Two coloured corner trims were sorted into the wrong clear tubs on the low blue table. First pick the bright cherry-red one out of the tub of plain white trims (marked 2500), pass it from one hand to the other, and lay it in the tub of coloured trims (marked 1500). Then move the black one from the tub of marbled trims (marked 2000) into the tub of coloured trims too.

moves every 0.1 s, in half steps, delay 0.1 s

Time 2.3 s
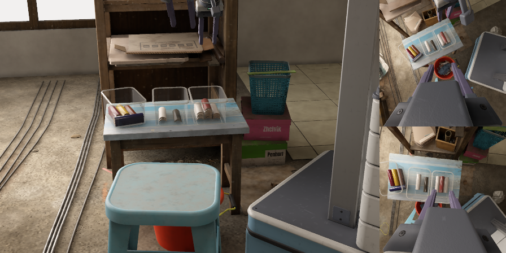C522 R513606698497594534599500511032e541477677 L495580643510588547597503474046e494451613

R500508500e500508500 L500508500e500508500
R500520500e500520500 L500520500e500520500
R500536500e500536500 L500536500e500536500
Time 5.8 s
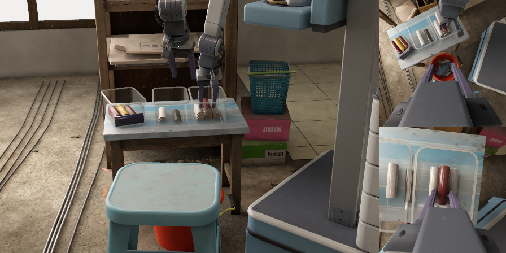C522 R513662700496594534599500510032e538533678 L495617643510588547597503474046e494488613

R501500502500500500489
hold
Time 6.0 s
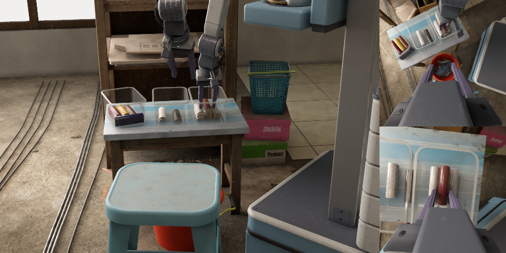C522 R513662700496594534599500510032e538533678 L495617643510588547597503474046e494488613

hold
hold
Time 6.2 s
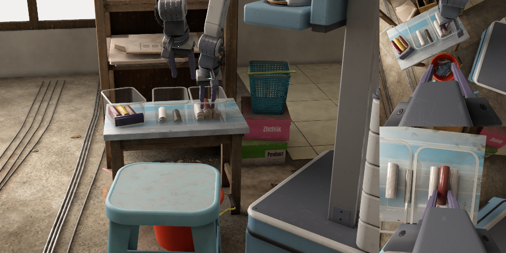C522 R513662700496594534599500510025e538533678 L495617643510588547597503474046e494488613

hold
R502494499500500500495
R500484497
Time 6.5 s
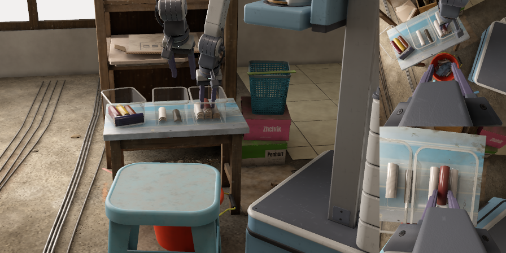C522 R513662700496594534599500510026e538533678 L495617643510588547597503474046e494488613

R500464493
R500442487
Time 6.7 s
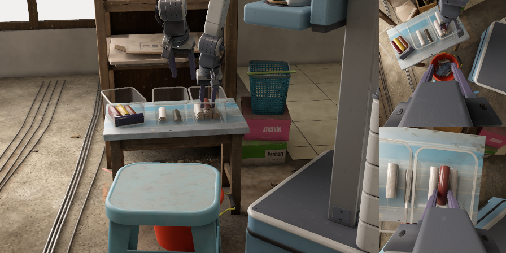C522 R513661700496594534599500510026e538532678 L495617643510588547597503474046e494488613

R502420479
R504408475
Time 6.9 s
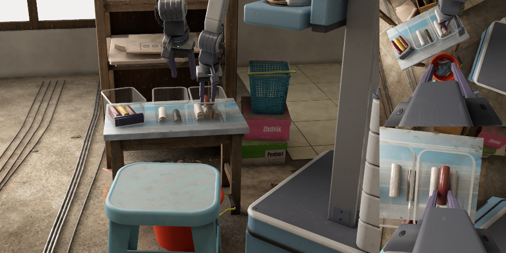C522 R513659700496594534599500510026e539528678 L495617643510588547597503474046e494488613

R502418476
R503438483499500498500
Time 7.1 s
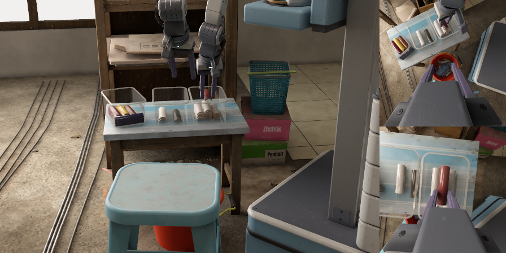C522 R513650697496594534599501510026e539521676 L495617643510588547597503474046e494488613

R503464490
R502482496
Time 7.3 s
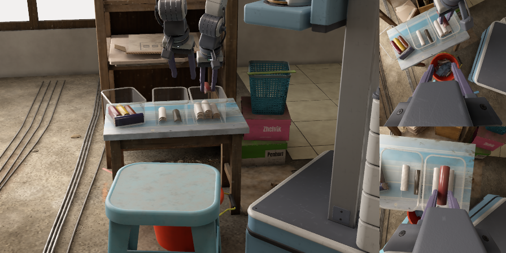C522 R513645696496594534599500510026e540515675 L495617643510588547597503474046e494488613

hold
hold
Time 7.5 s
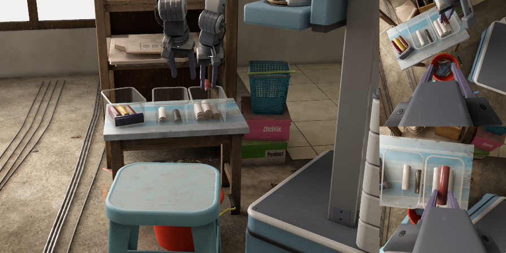C522 R514643695496594534599500510026e541514675 L495617643510588547597503474046e494488613

hold
R499498498500492500500
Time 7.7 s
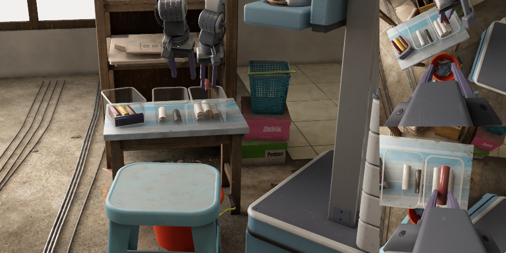C522 R514642695497594534599500510026e541513675 L495617643510588547597503474046e494488613

R499494496500482500500
R501490494500464500500
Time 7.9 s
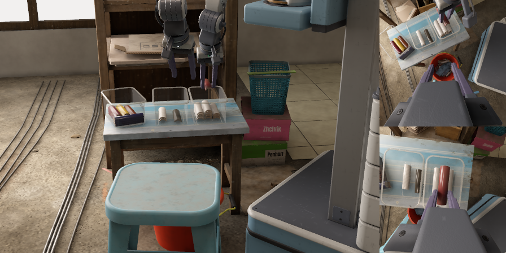C522 R513642695496594534599500512026e541513675 L495617643510588547597503474046e494488613

R501488492500450500500
R502486489500438500500
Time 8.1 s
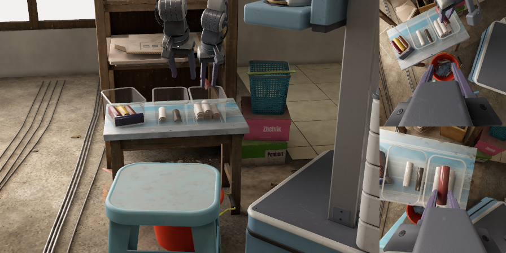C522 R513641694492594533597500522026e541512675 L495617643510588547597503474046e494488613

R503484488500430500500
R504484485500428500500
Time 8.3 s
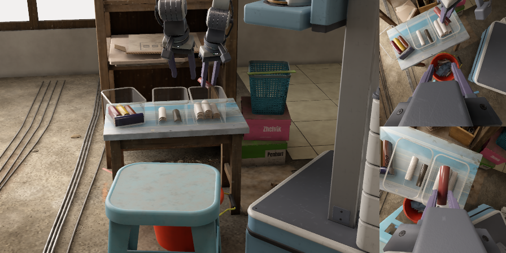C522 R513640694487594532592500539026e542510675 L495617643510588547597503474046e494488613

R505484484500428500500
R504484482500426500500
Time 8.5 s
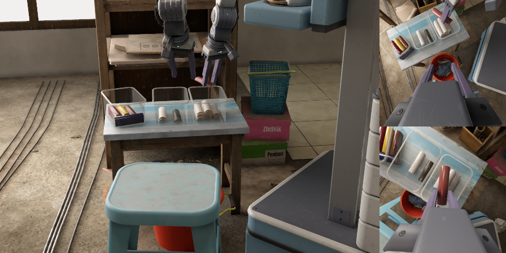C522 R514639693481594528583500557026e542508675 L495617643510588547597503474046e494488613

R504484482500424500500
R504482482500420500500
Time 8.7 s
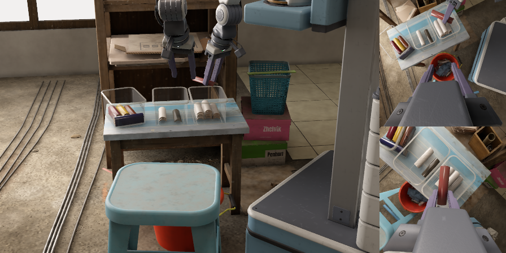C522 R514638692477594525573500568026e543506676 L495617643510588547597503474046e494488613

R505482479499418498500
R506482478499414498500
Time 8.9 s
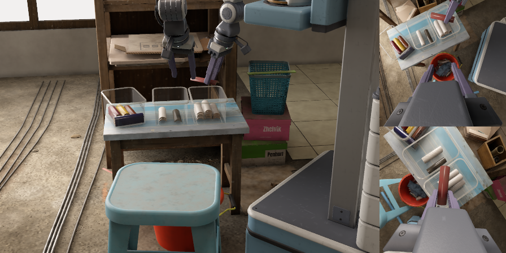C522 R515636690471594518552500585026e544504678 L495617643510588547597503474046e494488613

R506480478498412501500 L501500502
R509480478498410501500 L504500505498502501500
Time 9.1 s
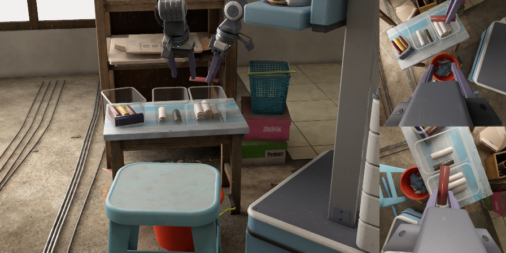C522 R515635688468594511530500595026e544502681 L495617643510588547597503474046e494488613

R511480477498410501500 L510498513498506501500
R511480477500410500500 L520496530494514502500
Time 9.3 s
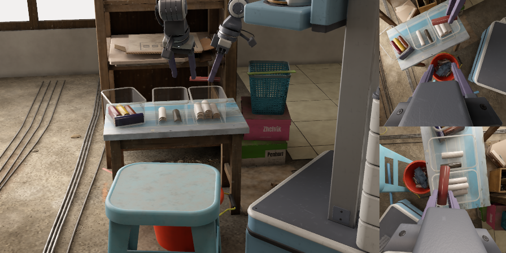C522 R516634687466594504512500599026e545501684 L495618644510588547597503474046e494488613

R513480478500412500500 L534492552491524502500
R515480479500414500500 L548490574488534504500
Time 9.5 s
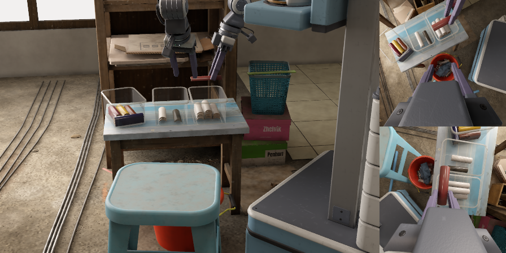C522 R517632685466594494481500598026e546499687 L497617646512589545595503470046e494488615

R514480482500416500500 L555488588485540504500
R514482482500420500500 L562488594485542504500
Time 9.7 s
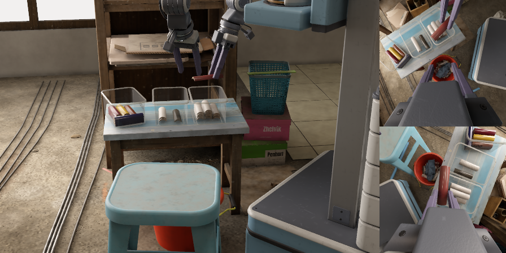C522 R518630683469594486459500591026e547498690 L501616652515590541592502461046e497486622

R514484485500428500500 L558486592486542505500
R510486487500444500500 L549488576488534504500
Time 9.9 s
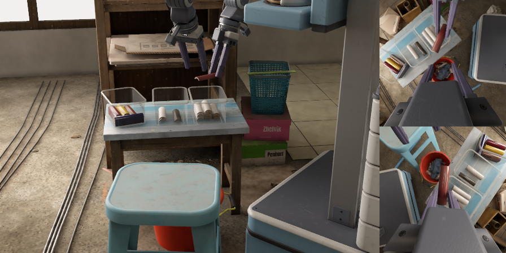C522 R519628682473594479440500580026e548497692 L505615660519592534587501450046e501484632

R508490491500458500500 L537492557491526504500
R506494495500474500500 L522496536494516502500
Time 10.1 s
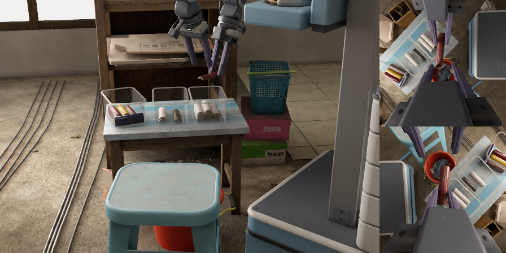C522 R519627681476594475428500569026e549496694 L509614666520593529581501442046e506483639

R503498498 L513498518
R502500499500494500500 L506498508
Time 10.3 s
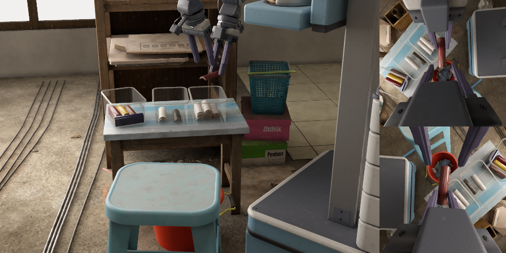C522 R520627681478594474423500564026e549495694 L511614669521594527578500438046e509482643

hold
R500500500
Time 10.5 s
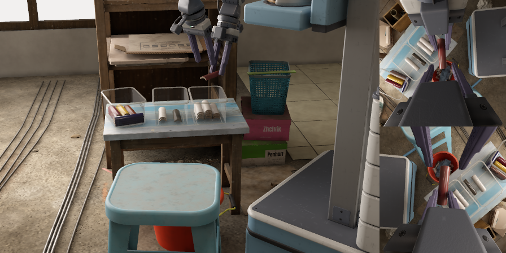C522 R520627680478594473422500563026e549495694 L511614670521594526578500437046e510482644

hold
hold
hold
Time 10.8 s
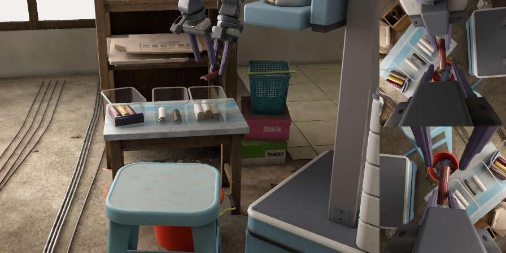C522 R520627681478594473422500563026e549495694 L511614670521594526578500437046e510482644

L501508502
L504520505500502500490
L508538511
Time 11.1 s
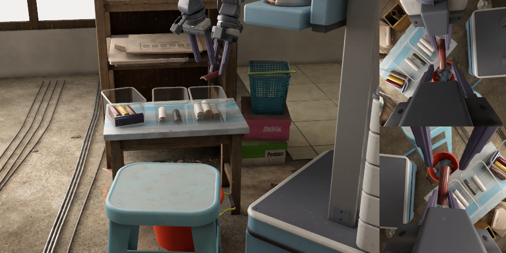C522 R520627681478594473422500563026e549495694 L511614670521594526578500437046e510482644

L511552514
L512558516
